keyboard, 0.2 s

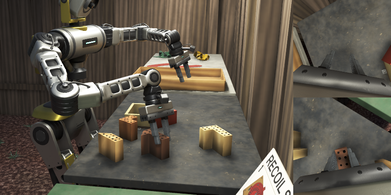R 50 438 1025, 20 94 -28, -81 0 -59, 33. L 189 353 1596, 33 95 0, -66 22 -72, 48. Base. Camera 505, 0 27 96, 100 1 0

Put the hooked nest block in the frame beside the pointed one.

R> x10
